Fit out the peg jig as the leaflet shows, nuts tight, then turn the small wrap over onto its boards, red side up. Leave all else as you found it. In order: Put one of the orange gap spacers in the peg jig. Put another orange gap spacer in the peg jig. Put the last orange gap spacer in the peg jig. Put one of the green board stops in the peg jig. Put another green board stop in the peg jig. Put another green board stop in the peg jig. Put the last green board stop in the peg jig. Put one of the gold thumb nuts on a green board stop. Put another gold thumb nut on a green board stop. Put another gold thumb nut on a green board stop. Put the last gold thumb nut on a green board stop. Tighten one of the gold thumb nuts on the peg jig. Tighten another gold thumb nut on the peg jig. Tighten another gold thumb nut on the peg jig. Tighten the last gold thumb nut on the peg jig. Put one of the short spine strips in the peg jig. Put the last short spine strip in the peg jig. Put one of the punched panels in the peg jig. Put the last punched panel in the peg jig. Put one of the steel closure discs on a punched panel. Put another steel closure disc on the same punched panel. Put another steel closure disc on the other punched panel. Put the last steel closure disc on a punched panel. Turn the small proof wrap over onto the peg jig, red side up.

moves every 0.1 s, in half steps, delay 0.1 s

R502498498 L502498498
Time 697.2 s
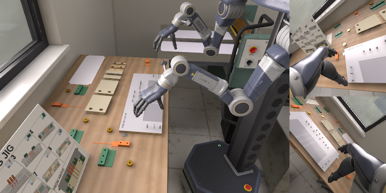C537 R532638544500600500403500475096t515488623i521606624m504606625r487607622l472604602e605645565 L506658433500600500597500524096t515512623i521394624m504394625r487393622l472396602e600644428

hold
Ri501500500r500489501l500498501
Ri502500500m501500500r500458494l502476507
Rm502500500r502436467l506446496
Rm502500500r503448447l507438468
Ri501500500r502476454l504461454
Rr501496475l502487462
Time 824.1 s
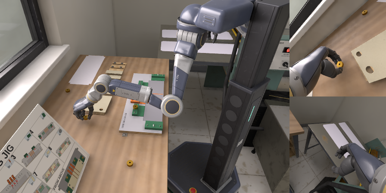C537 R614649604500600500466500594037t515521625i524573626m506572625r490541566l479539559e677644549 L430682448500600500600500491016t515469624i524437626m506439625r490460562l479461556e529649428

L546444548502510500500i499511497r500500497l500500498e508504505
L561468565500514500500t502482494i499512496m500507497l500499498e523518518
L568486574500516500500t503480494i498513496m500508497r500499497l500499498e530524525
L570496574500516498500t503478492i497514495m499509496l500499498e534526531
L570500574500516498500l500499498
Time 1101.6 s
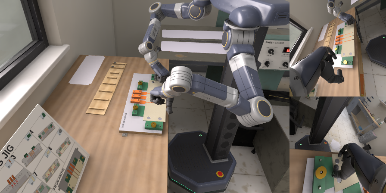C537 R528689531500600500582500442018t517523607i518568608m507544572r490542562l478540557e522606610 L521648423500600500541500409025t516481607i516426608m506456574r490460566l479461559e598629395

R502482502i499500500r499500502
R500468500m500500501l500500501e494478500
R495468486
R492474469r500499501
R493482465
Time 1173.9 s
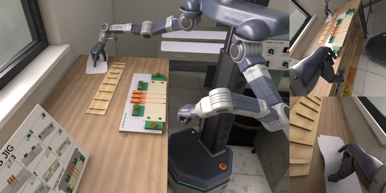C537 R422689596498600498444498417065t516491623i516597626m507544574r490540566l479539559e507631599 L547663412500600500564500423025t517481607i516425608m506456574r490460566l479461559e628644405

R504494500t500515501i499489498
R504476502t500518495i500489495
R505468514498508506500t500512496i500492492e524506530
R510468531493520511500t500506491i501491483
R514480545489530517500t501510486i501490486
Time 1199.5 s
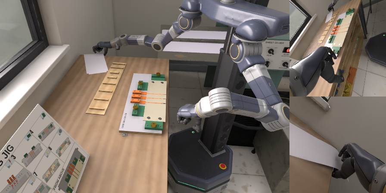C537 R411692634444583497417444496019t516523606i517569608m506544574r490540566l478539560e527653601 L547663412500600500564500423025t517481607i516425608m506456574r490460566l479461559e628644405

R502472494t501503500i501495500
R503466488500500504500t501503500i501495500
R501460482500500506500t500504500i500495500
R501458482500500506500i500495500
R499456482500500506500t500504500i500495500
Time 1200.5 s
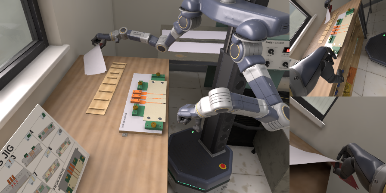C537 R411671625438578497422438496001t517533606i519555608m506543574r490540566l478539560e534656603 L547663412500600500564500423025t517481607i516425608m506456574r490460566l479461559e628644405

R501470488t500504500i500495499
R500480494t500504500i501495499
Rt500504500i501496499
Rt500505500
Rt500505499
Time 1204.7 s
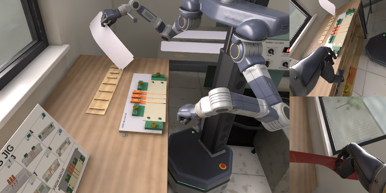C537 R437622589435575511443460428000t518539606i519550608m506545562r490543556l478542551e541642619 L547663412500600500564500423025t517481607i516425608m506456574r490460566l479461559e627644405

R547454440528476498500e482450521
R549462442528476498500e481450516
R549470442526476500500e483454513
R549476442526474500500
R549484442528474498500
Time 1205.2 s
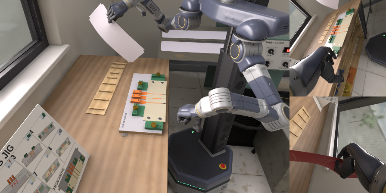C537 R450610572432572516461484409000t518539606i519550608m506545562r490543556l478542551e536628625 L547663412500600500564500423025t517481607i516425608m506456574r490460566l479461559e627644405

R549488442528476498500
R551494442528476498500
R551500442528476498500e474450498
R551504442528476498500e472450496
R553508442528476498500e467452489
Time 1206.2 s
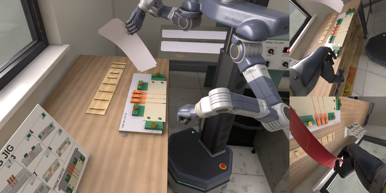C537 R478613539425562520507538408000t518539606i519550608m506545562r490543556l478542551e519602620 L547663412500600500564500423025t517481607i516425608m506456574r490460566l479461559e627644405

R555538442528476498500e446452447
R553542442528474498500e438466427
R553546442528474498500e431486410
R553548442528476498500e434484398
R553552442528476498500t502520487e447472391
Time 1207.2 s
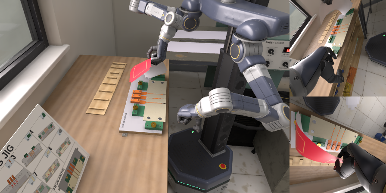C537 R506639506417553515541578454000t518539606i519550608m506545562r490543556l478542551e492584568 L547663412500600500564500423025t517481607i516425608m506456574r490460566l479461559e628644405

R545522445526476498500
R542518447526476498500
R538518449528476500500
R540526455522482506500
R541536463513490513500e538512407
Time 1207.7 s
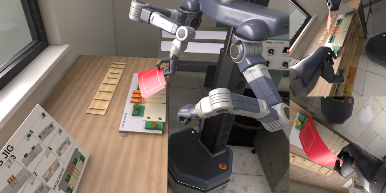C537 R519646488414549510549587490000t518539606i519550608m506545562r490543556l478542551e496586531 L547663412500600500564500423025t517481607i516425608m506456574r490460566l479461559e628644405

R544544472508494523500e550504404
R546550478504498528500e560508403
R542554479502500526500e561526413
R532558479500500522500e554540430
R520562476501498518500e549544444
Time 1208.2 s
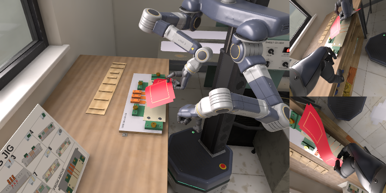C537 R529658481405530509530595498000t518539606i519550608m506545562r490543556l478542551e509589510 L547663412500600500564500423025t517481607i516425608m506456574r490460566l479461559e628644405

R512562475501498514500
R508556479501500512500
R505548482499500510500
R503540486499498508500t503520486
R503534488500498506500
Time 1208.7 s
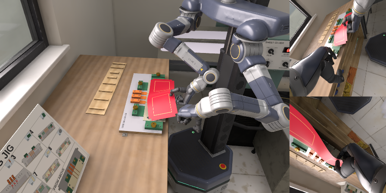C537 R532673474402516510516599499000t518539606i519550607m506545562r490543556l478542551e521601498 L547663412500600500564500423025t517481607i516425608m506456574r490460566l479461559e627644405

R503534490500500506500
R501534492500500506500e521520488
R500530494502500506500
R500526494502500506500
R500516498
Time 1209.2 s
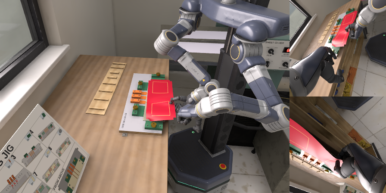C537 R533683470401509510509600500000t518539606i519550607m506545562r490543556l478542551e527608494 L547663412500600500564500423025t517481607i516425608m506456574r490460566l479461559e627644405

hold
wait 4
R500500504
hold
hold
hold
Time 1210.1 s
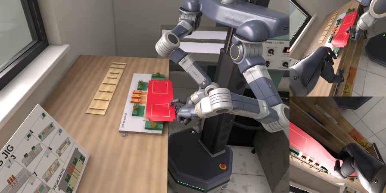C537 R532685470401508510508600500000t518539606i519550607m506545562r490543556l478542551e528610494 L547663412500600500564500423025t517481607i516425608m506456574r490460566l479461559e627644405

R502506502500498506500t503517493i503484492m500500501r500500501l500500501
R502510502499498510500t501496513i498506513m500498504r500499502l500500503
R502510502501500510500t498463519i494542519m500497507r500498505l501498506
R504508502501500508500t499452513i495555512m500499510r500498508l501498507
R504506502t499456504i498551502r500499507
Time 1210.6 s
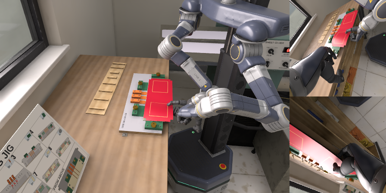C537 R533686470400501509501600500015t517521624i517560624m506542567r490541559l478541555e531612493 L547663412500600500564500423025t517481607i516425608m506456574r490460566l479461559e627644405

R500516504t499477497i500553493l500499503
R502522504t499492498i500556488m500500502r500500502
R506522504i501561483m500500501
R516522503i501566478r500500501
R530520502i501567477
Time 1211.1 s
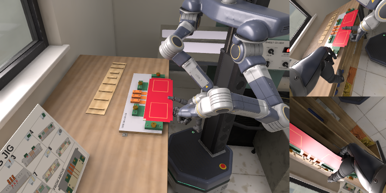C537 R533685470400498509498600500052t515488623i517567629m506543574r490540566l478539559e532613492 L547663412500600500564500423025t517481607i516425608m506456574r490460566l479461559e627644405

R556518503
R570514504500500494500i500567477e545514486
R558502507505496492500i499545482e533500489
R537486509507490489500i498490505
R525484516513484483500i498479511
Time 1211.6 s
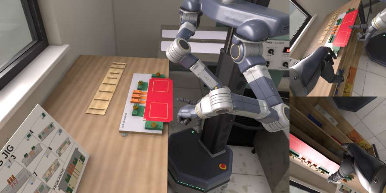C537 R546687470400503507503600503082t515488623i517627612m506543574r490540566l478539559e541615489 L547663411500600500564500423025t517481607i516425608m506456574r490460566l479461559e627644405

R515484517518482479500i499483509
R511484517518480477500i500493503
R509482517518480477500
R509482517518480477500
R509482517518480477500
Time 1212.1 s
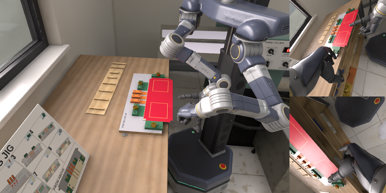C537 R550683473403524490521595522071t515488623i515606624m506543574r490540566l478539559e533610492 L547663412500600500564500423025t517481607i516425608m506456574r490460566l479461559e627644405

R505484518520480478500e464480517
R503484518520480478500e464480519
R500484520518480477500e464480521
R499484518518480477500e462488525
R497486516520480478500e460490527
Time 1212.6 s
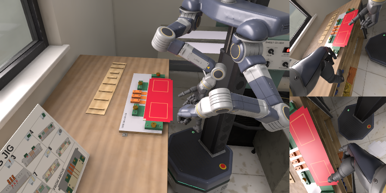C537 R551680477415547478535583544071t515488623i515606624m506543574r490540566l478539559e523604497 L547663412500600500564500423025t517481607i516425608m506456574r490460566l479461559e627644405

R495486516520480478500
R495488514518480477500
R493488513518480477500
R491490513518480477500
R491490511520478478500
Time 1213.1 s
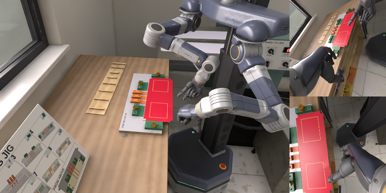C537 R550677481433569473540564565072t515488623i515606624m506543574r490540566l478539559e512603505 L547663412500600500564500423025t517481607i516425608m506456574r490460566l479461559e627644404

R491492511520478480500
R489492511518480479500
R489492511518480477500e478498526
R487492513520480478500
R487492511520480478500
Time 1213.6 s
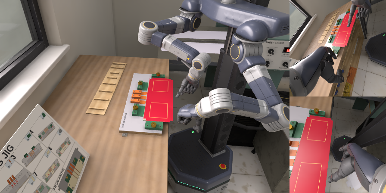C537 R548675483455586476536542583072t515488623i515606624m506543574r490540566l478539559e505603513 L547663412500600500564500423025t517481607i516425608m506456574r490460566l479461559e627644405

R487494511518480477500
R487494511518480477500
R487492511518478477500
R485492511520478478500e493494509
R485494511520480480500e498478502
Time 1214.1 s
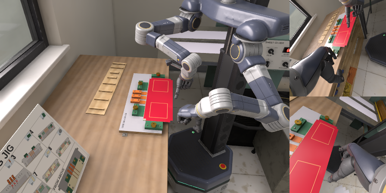C537 R545674486480597486525518595072t515488623i515606624m506543574r490540566l478539559e501606519 L547663412500600500564500423025t517481607i516425608m506456574r490460566l479461559e627644405

R487494509518480479500e500482498
R489496509516482479500e502486498
R491496507511486485500e502490496
R494496505509492491500e504490494
R498500504504496496500
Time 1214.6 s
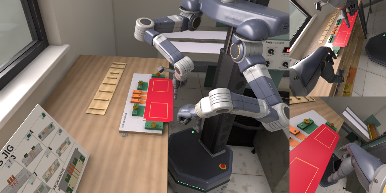C537 R542673488499600499510501599072t515488623i515606624m506543574r490540566l478539559e501601519 L547663412500600500564500423025t517481607i516425608m506456574r490460566l479461559e628644405

hold
R502498502
hold
hold
R483502509500500500500
R461504515
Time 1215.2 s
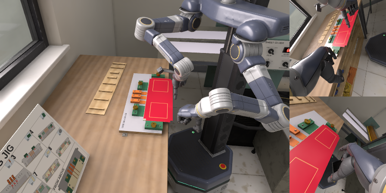C537 R542673489500600501509499600072t515488623i515606624m506543574r490540566l478539559e501600519 L547663412500600500564500423025t517481607i516425608m506456574r490460566l479461559e627644405

R442506519
R432510523502502500500e479490540
R438516523
R453520516
R473530510
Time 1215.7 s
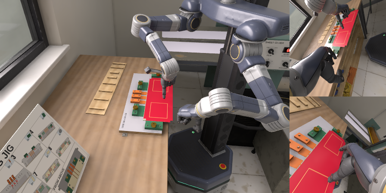C537 R527675493500600502510498599072t515488623i515606624m506543574r490540566l478539559e496600528 L547663412500600500564500423025t517481607i516425608m506456574r490460566l479461559e627644405

R492536505
R500532504
R502524502
R502520502
R500516502e502506496
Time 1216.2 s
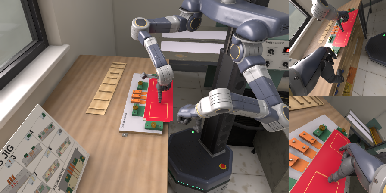C537 R523684494500600502510498599072t515488623i515606624m506543574r490540566l478539559e495605529 L547663412500600500564500423025t517481607i516425608m506456574r490460566l479461559e628644405

R492510497e502500494
R485508493e502502494
R479508488502498500500e505506490
R477506488t503500500e505504490
R483498493t505499500e502496494
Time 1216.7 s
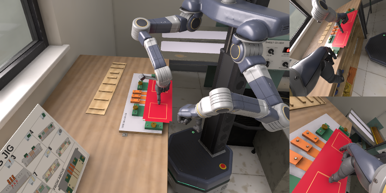C537 R520685492500600501509499600072t512488623i515606623m506543574r490540566l478539559e496605528 L547663412500600500564500423025t517481607i516425608m506456574r490460566l479461559e627644405

R490484497
R504468500t504500500
R518456503t501500500
R534444507500500500500t499500500e500470502
R548434508e504460494
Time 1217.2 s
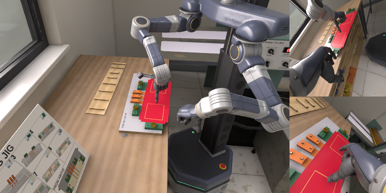C537 R521678491500600501509499600072t517488623i515606624m506543574r490540566l478539559e496600528 L547663412500600500564500423025t517481607i516425608m506456574r490460566l479461559e628644405

R553428508e511440489
R555428511498500500500e513438491
R553430510e510452497
R551434508e510464495
R540448507
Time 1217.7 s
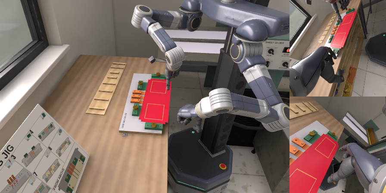C537 R534660493500600500509500600072t515487623i515606624m506543574r490540566l478539559e498587527 L547663412500600500564500423025t517481607i516425608m506456574r490460566l479461559e628644405

R526466506
R514484505
R504494502
hold
hold
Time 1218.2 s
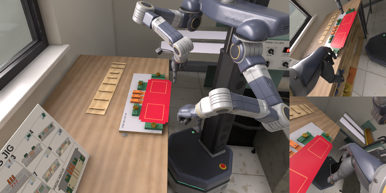C537 R540652494500600500509500600072t515487623i515606624m506543574r490540566l478539559e500583526 L547663412500600500564500423025t517481607i516425608m506456574r490460566l479461559e627644405

hold
hold
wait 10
R490514501
R474530500498502500500
R460546497498504500500e489522511
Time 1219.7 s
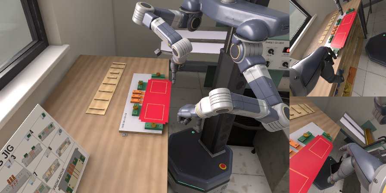C537 R538654494500600500509500600072t515487623i515606624m506543574r490540566l478539559e499584526 L547663412500600500564500423025t517481607i516425608m506456574r490460566l479461559e628644405

R450556496500504500500e491524507
R446560496500504500500e492530505
R448560496e492532505
R454558496498504502500
R462554497
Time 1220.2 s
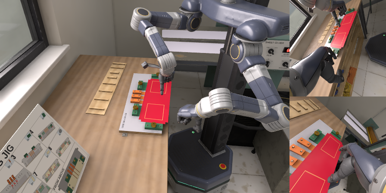C537 R524670492501600500513500599072t516487623i515606624m506543574r490540566l478539559e496592529 L547663412500600500564500423025t517481607i516425608m506456574r490460566l479461559e628644405

R474546500
R488540501
R498536502e503516492
R502532502e503516492
R502524502e502514494
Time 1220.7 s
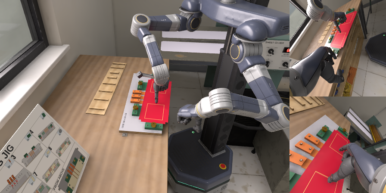C537 R519682491500600500514500599072t516487623i515606624m506543574r490540566l478539559e496600528 L547663412500600500564500423025t517481607i516425608m506456574r490460566l479461559e628644405

R500518502e502508494
R500512502
R498510502498498500500
R496510502498494500500
R494508503498494500500i501498501
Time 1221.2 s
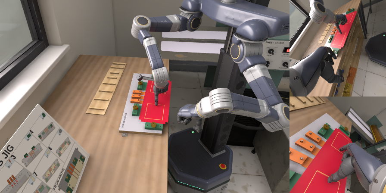C537 R519685491500600500513500599072t515488623i514607623m506543574r490540566l478539559e496601527 L547663412500600500564500423025t517481607i516425608m506456574r490460566l479461559e628644405

R494506503500494500500
R494500503
R498492502498498500500i502498501
R502482502t501501500i502498501
R508468505i501500500
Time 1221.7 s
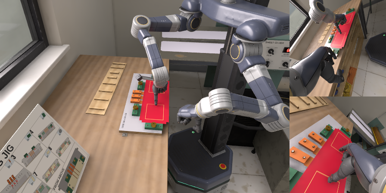C537 R518684491500600499509500600072t515487623i515605624m506543574r490540566l478539559e496601527 L547663412500600500564500423025t517481607i516425608m506456574r490460566l479461559e627644405

R516456505i500501500
R532446507t499499500e504466496
R546438508i499502499
R555432509
R557428509e509468493
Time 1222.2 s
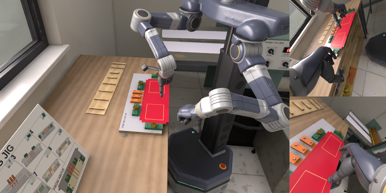C537 R526670492500600499509501600072t515487623i516605624m506543574r490540566l478539559e496594528 L547663412500600500564500423025t517481607i516425608m506456574r490460566l479461559e628644405

R555430509e513462489
R551436508e513466489
R540450507502500500500
R528466506
R514484505
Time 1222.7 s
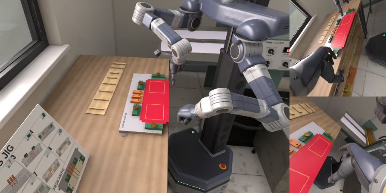C537 R539653494500600500509500600072t515487623i515606623m506543574r490540566l478539559e499584526 L547663412500600500564500423025t517481607i516425608m506456574r490460566l479461559e628644405

R504494502
hold
R502500502
hold
hold
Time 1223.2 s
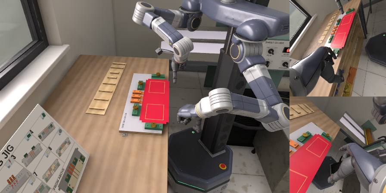C537 R540652494500600500509500600072t515487623i515606623m506543574r490540566l478539559e500584526 L547663412500600500564500423025t517481607i516425608m506456574r490460566l479461559e628644405

hold
hold
hold
hold
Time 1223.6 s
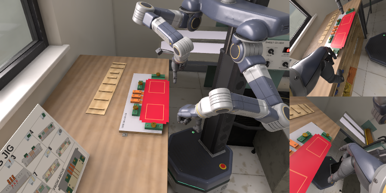C537 R540652494500600500509500600072t515487623i515606623m506543574r490540566l478539559e500584526 L547663412500600500564500423025t517481607i516425608m506456574r490460566l479461559e628644405

hold
hold
hold
hold
hold
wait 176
done
